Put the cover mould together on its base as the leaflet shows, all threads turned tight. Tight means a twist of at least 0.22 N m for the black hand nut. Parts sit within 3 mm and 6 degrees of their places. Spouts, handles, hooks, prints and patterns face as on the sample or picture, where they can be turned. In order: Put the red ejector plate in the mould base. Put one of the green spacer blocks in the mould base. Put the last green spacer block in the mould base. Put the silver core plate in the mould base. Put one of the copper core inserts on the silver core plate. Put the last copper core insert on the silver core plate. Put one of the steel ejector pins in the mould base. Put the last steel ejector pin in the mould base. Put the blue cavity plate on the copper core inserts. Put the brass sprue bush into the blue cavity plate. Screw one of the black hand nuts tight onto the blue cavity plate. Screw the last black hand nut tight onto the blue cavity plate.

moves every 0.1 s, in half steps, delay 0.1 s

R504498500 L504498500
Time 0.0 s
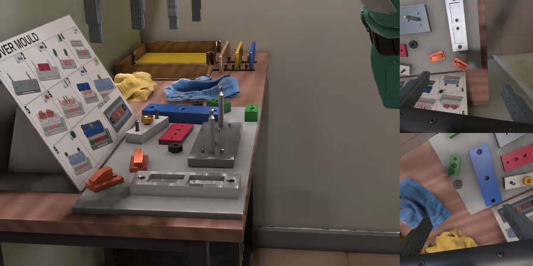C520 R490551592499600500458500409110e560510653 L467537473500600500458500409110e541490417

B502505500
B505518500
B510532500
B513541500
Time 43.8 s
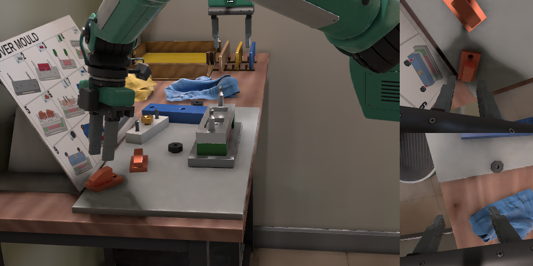C520 R519568607500600500401499514069e584509673 L453593484485598487568501427033e503498418

L502502500
L502520498500498500500
L504536498
L504542498
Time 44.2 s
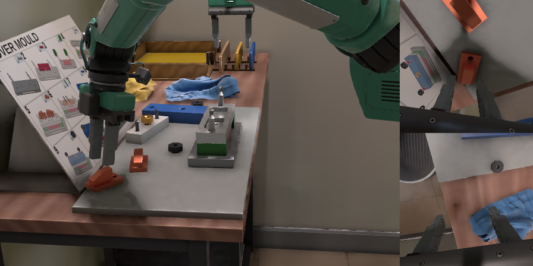C520 R519568607499600500401499514069e584509673 L453596483485598487568501427033e502498418

L502536498
L502520498
hold
hold
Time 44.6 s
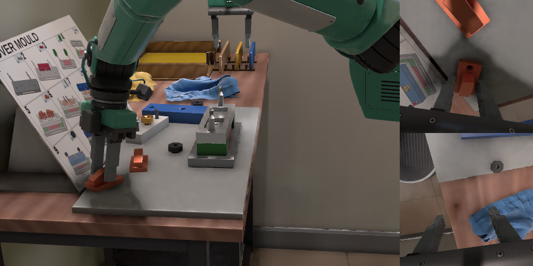C520 R519568607500600500401500514069e584509673 L453603483485598487568501427033e500501420

L502498500500498500467
hold
hold
hold
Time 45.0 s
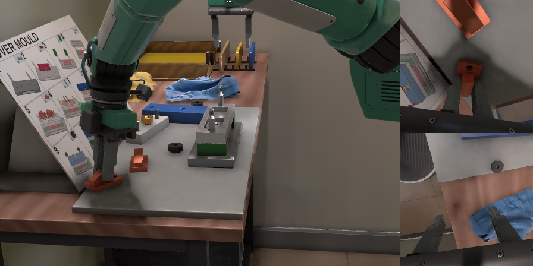C520 R519568607500600500401499514069e584509673 L453603483485598487569501428017e500501420

L502496500
L502492500
L502486500
L502478502
L504472502
L504470500
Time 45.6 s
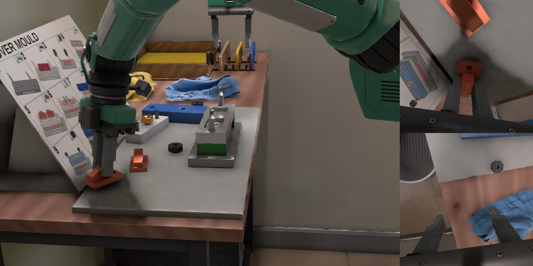C520 R519568607500600500401500514069e584509673 L453600483485598487569501428017e501500420

L504474500
L502484500
L502492500
hold
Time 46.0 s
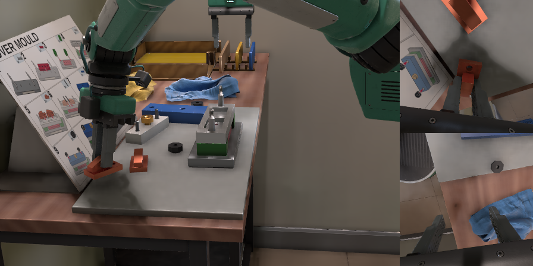C520 R519568607500600500401499514069e584509673 L453596483485598487569501428017e502499419

hold
hold
hold
L504494502
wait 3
L507490505498508500500
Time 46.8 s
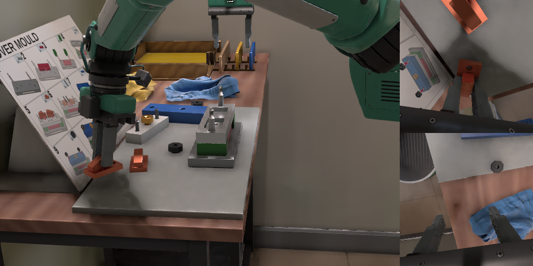C520 R519568607500600500401500514069e584509673 L453596483485598487569501428017e502498419

L515484514498518500500
L527472525500534502500
L540460537502548500500
L551452548500564500500e511492491
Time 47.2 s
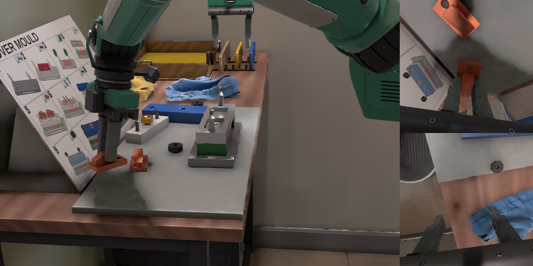C520 R518568607500600500401500514069e584509673 L456593486483598488558500418017e503497419

L560448557500578500500
L565448562500584500500
L567448564500588500500
L569448564500588500500
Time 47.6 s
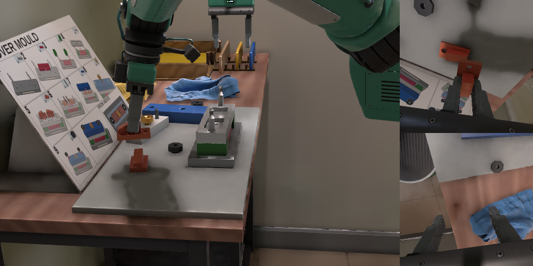C520 R519568607500600500401500514069e584509673 L468583498479598499506500400017e506495416

L569450564500586500500
L569458566500588500500e492490519
L571470567500588498500
L571484563500588498500
